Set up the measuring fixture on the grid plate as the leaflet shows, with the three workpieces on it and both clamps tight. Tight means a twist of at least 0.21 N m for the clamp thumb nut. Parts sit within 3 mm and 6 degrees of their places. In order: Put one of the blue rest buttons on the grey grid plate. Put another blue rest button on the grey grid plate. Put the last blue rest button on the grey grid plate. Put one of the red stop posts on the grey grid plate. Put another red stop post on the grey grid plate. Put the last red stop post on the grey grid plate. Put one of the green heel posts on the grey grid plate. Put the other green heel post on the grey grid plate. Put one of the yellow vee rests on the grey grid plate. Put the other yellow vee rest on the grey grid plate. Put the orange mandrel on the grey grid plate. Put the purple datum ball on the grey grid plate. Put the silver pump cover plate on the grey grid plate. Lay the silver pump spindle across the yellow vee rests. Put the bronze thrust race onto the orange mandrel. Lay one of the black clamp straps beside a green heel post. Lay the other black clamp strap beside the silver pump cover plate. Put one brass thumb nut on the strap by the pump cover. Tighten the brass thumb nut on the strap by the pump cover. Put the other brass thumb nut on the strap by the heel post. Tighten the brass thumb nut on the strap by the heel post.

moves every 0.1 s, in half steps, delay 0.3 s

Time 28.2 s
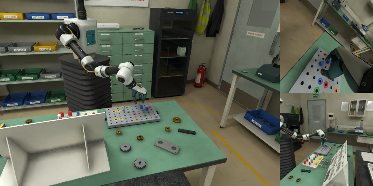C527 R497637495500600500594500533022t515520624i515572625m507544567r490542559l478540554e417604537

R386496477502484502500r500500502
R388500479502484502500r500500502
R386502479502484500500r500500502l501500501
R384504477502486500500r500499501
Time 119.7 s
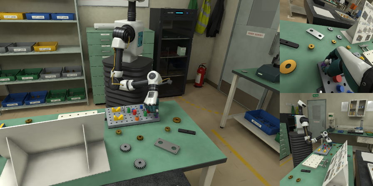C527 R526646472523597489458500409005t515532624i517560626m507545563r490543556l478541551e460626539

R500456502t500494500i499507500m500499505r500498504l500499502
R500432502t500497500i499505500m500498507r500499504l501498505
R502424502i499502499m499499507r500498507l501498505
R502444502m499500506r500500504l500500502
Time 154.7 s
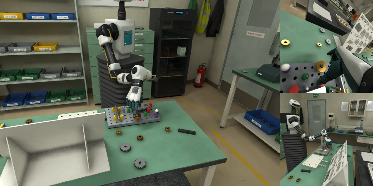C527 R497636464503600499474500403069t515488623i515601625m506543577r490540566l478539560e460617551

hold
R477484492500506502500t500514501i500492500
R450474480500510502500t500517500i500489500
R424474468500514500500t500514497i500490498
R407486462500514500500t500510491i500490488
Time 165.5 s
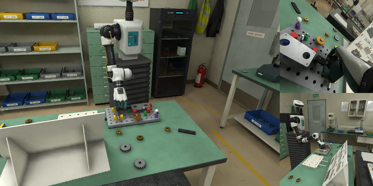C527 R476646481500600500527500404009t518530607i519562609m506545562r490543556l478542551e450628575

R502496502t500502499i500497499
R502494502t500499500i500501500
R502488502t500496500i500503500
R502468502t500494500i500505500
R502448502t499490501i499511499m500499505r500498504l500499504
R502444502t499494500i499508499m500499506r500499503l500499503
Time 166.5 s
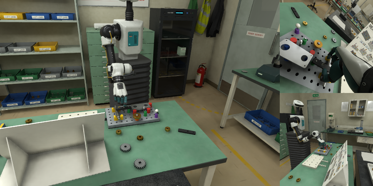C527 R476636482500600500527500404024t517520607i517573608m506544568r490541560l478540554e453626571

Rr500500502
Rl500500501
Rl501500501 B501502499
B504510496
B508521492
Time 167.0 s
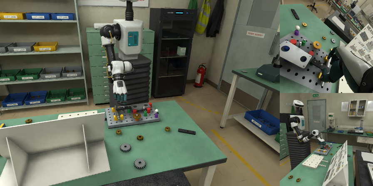C527 R476634482500600500527500404023t517521606i516573608m506543574r490540565l478540558e453626570

Rl500499501 B512532489
R512496502 B516542485
B519551482
B522557480
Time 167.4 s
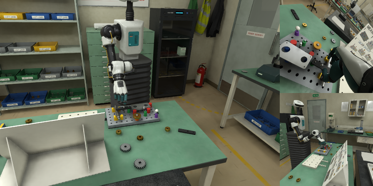C527 R479634482501600500525500403023t517521606i516573608m506543574r490540566l479540559e461626572

B524563478
B525564477
B526565477
B525563478
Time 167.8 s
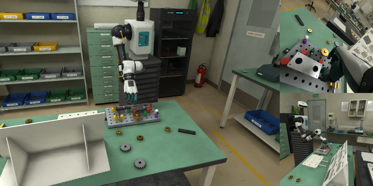C527 R498634484500600500519500402023t517521606i516573608m506543574r490540566l479539559e482626574

B522558480
B520553481
B517544484
B514535488
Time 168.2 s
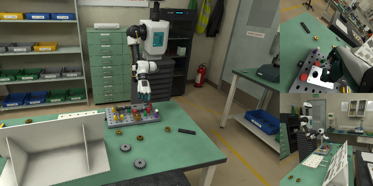C527 R516634485500600500514500401023t517521606i516573608m506543574r490540566l479539559e507626576

B509524492
B504513496
hold
hold
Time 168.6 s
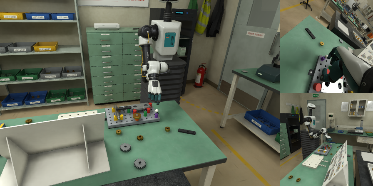C527 R529634484500600500509500400023t517521606i516573608m506543574r490540566l479539559e521626576

hold
hold
hold
hold
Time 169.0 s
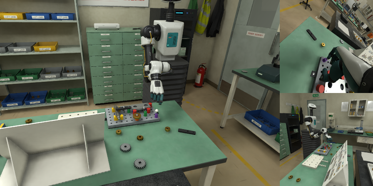C527 R529634485500600500509500400023t517521606i516573608m506544574r490540566l479539559e522626576

hold
hold
R500496498
R506498477500506500500
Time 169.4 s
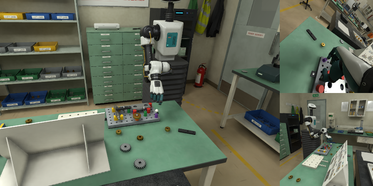C527 R530634485500600500509500400023t517521606i516573608m506543574r490540566l479539559e523626576

R514500447500512500500
R524502423500514500500
R532502410500514500500
R542504407498514502500
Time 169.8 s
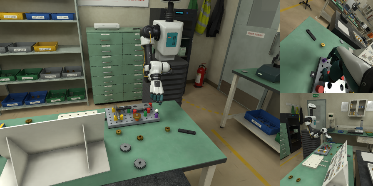C527 R531635479500600500505500400023t517521606i516573608m506544574r490540566l479539559e524625572

R554506413498514502500
R566510425498514500500
R575510434498514500500
R583516444498514500500
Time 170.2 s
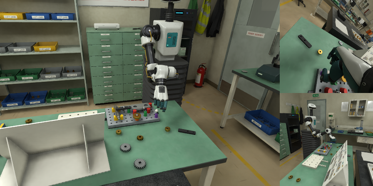C527 R538636461500600501496501400023t517521606i516573608m506544574r490540566l479539559e532617558

R586520454498514502500
R586530464498516502500
R579534475498516500500
R558540489498514500500
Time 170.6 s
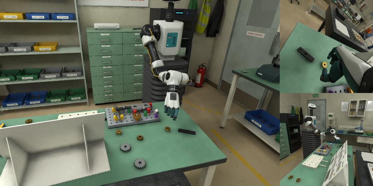C527 R552639449500600501487501401023t517521606i516573608m506544574r490540566l479539559e542606549

R535538495498512500500
R516530500498508500500
R506518501
R502510502
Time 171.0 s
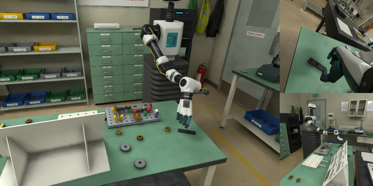C527 R566647445499600501477501403023t517521606i516573608m506544574r490540566l479539559e549599545

R500504502
hold
hold
hold
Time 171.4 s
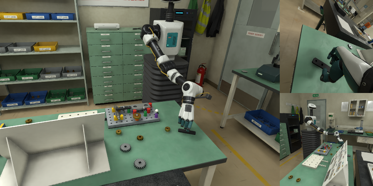C527 R567652444500600500474500403023t517521606i516573608m506544574r490540566l479539559e549598545

R501520504t501505500i501495500
R501540504
R499540504t500504500i500495500
R500520500t500502500i501495500
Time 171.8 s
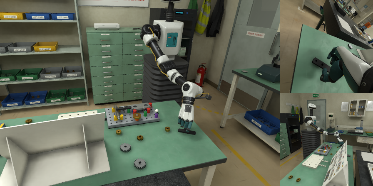C527 R567653444500600500474500403021t517522606i517572608m506544574r490540566l479539559e549598544

Ri501495500
Rt500502500i500495500
Rt500503500i500495500
R501500504t500504500i500496500
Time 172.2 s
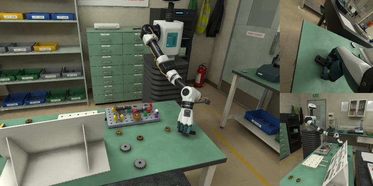C527 R566659444500600500474500403013t517526606i518565607m506544574r490540566l479539559e548597543

Rt500499500i500500501
Rt500502499i500497499m500500499r500500499l500500499
Rt501506497i501494497m500500497r500500497l501500497
Rt501509497i501493497m500500497
Ri501493497m500500497r500500497l501501497
R497484506500508500500t500507497m500500497r500500497
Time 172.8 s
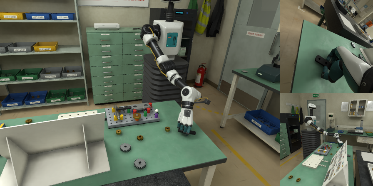C527 R567659444500600500474500403009t517529606i518562607m506543572r490540565l479539558e548598543

R488458510500522500500m500500497l500500498
R473432520500532500500m500500497r500500497l500500498
R450418537500536500500
R430426550500538500500m500500497r500501497l500501498
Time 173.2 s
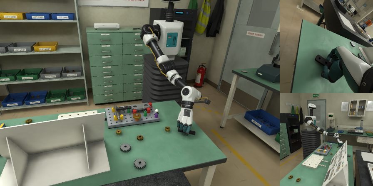C527 R566656445500600500468500405008t518530607i518562608m506544568r490540561l479540555e548598545

R419438557500538500500i502491495m500500497l500501498
R412452558502538502500
R410460559502538502500m500501498r499501499l500501499
R408464561502538502500
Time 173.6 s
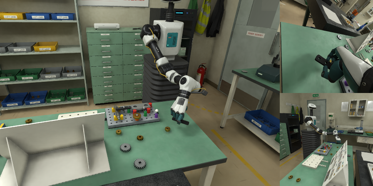C527 R553642453501600499445500416008t518530607i518562608m506544565r490541558l479540552e547606552

R405470565502538502500
R405476565500538500500r500501499
R405482565500538500500
R406488563502538500500
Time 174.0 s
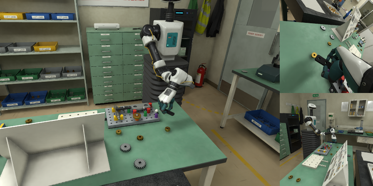C527 R535636465500600500425500433009t518530607i518562608m506545563r490542557l478541551e541613558

R410494561502538502500
R423500553502538502500
R441510542502538502500
R464514527500530500500
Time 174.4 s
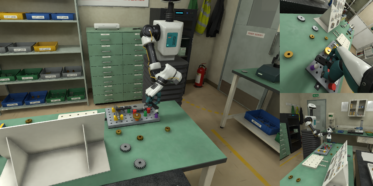C527 R514635479500600500409500458009t518530607i518562608m506545563r490542556l478541551e531619562

R484516514500516500500
R497510506
R500504502
R500500502
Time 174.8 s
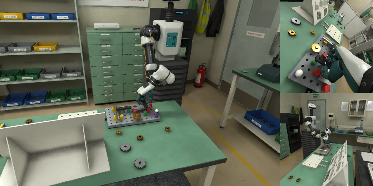C527 R507638484501600500403500474009t518530607i518562608m506545563r490542556l478541551e525621564

hold
hold
hold
R502498502
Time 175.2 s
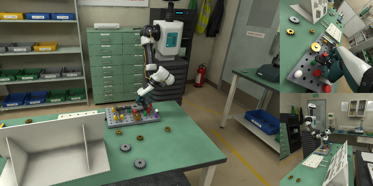C527 R507639484500600500403500474009t518530607i518562608m506545563r490542556l478541551e525621564

R504500503500498500500
R504504503
R504506503
R502508502
R502508502
R502506502
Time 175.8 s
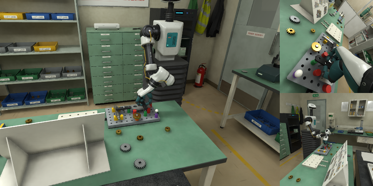C527 R507640484500600500404500473009t518530607i518562608m506545563r490542556l478541551e525622565

R502506502
R502506502
R502508502
R502508502
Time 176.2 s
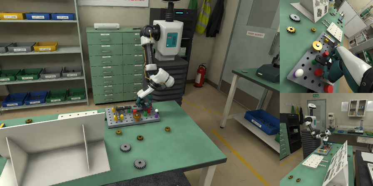C527 R507643484500600500404500473009t518530607i518562608m506545563r490542556l478541551e525622566

R502508502
R502504502
hold
hold
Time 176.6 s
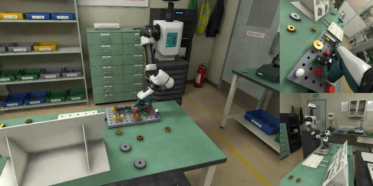C527 R507645484500600500404500473009t518530607i518562608m506545563r490542556l478541551e525622567

hold
Rt500504499i501494497
R502494502t500501499i500498499
R502492502t500499500i500501500
R502488502t500497500i500503500
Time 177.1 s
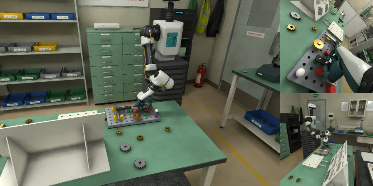C527 R507646484500600500404500473009t518530607i518562608m506545563r490542556l478541551e525622567

R500472502t500494500i500505500
R500456502t499494500i499506500m500499505r500499502l500499501
R502442502t499498500m500498507r500498506l501498505
R502440502i499502500m500499507r500500505l500499504
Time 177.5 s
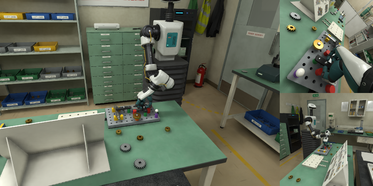C527 R507642484500600500404500473016t518525607i518567608m506544563r490542556l478541551e525622566

R502458502m500500506r500500503
Rm500501504r500500502l500500502
Rr500500502
Rm500500501r500500502
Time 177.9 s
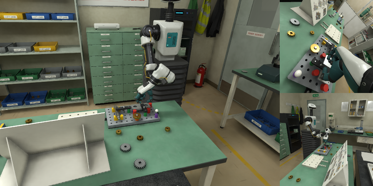C527 R507634484500600500404500473017t517524607i517570608m506543571r490541562l478540555e526620562

R502496502m500500501r500500502l500500502
Rt500500501i500501502
Rt501494508i500508510m499501512
Rt501482516i501521516m498513534l501500500
Rt500471515i505529513m499544547r500499501l501500500
Rt501472507i506521505m501557535l501499501
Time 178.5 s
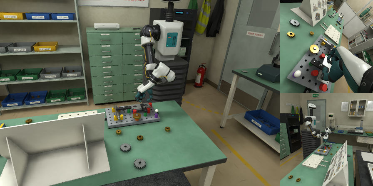C527 R507633484500600500404500473018t517524608i517571610m506543575r490541565l478540559e526620562

Rt498483500i505509500m502544514
Rt498493498i503504499m502523501
Rt498497499
hold
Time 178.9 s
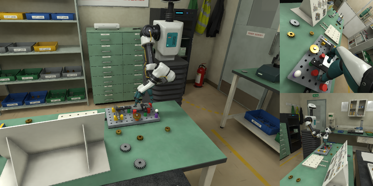C527 R507633484500600500404500473093t517491624i522600626m506598626r490540566l479539559e526620562

Rm500501500
hold
R509492491500492500500t500512501i500488501m500488500
R524482475500476500500
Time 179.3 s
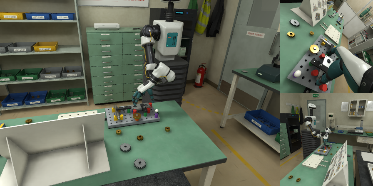C527 R507633484500600500404500473096t515487623i524605624m507606625r490540566l479539560e526620562

R545480454500464502500t500514501i500488500m500489500
R560490438500460502500t500512500i500490500m500488500
R570502428500458500500t500513500i500489500m500488500
R572510424498458500500t500512500i500489500m500488500
R572516424498458500500t500501500i500501500m500499500
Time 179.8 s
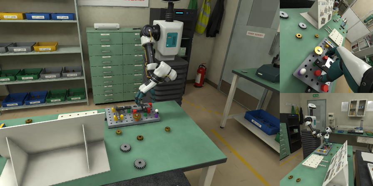C527 R513631477500600500410500457074t515502625i524591626m507593625r490540566l479539560e531617559

R570520426498458500500t500506499i500498499m500497499r500500499l500500499
R567526429498460498500t500503500i500495500m500495500r500500501l500501500
R560530434498460498500t500504500i500495500m500495500
R550534447498460500500t500502500i500499500m500499500r500500501
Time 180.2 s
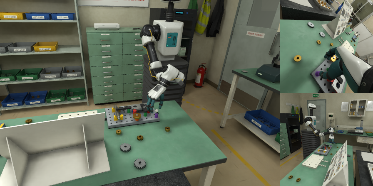C527 R527634461499600501426500432055t515513625i524582626m507582625r490540566l479539559e537611552

R536536463498458500500t500509499i500496499m500497499r500500498l500500499
R519534483498468500500t500502500i500498500m500498500r500500499l500499500
R507524495t500498500m500499500
R502514502498496498500r500500501
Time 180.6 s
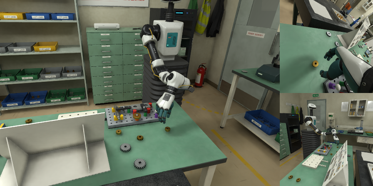C527 R539641448499600501448500414045t515518624i524578625m507577625r490540567l479540559e538607547

R500506502i500501500m500501500
R500502502
hold
hold
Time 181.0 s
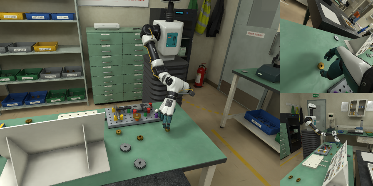C527 R540646447500600500458500409043t515518624i524576625m507576625r490540566l478539559e537608548

hold
R502518502t500505500i500495500m500496500
R502536502
R502536502i500495500m500496500
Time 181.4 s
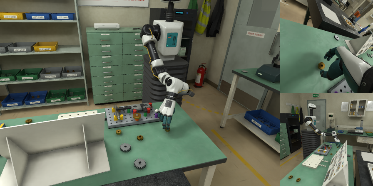C527 R540647447500600500458500409044t515518624i524576625m507576625r490540566l478539560e537608548

R502516500t500503500i500495500m500496500
R502504502t500503500i500495500m500496500
Rt500503500i500495500m500496500
Rt500503500i500495500m500496500
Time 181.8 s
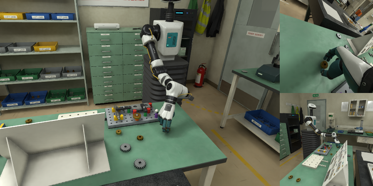C527 R540653447500600500458500409033t515523624i524570625m507571625r490540566l479539560e537608548

Rt499504500i500495500m500496500
Rt499499500i500499500m500496500
Rm500495500
Rt501506499i499496499m500499499r500500499
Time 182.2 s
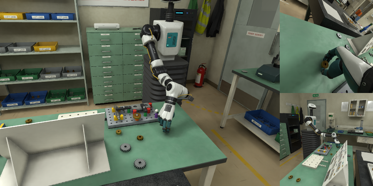C527 R540653447500600500458500409025t515525624i524565626m507566625r490540566l479539560e537608548

Rt501513497i499494498m500498498r500500497l501501498
Rt501511498i499495499m500499499
R497482506500490502500t501510498m499497499r500500497l501500497
R492454511500476502500t502510498i499494499m499496499r500500497l500500498
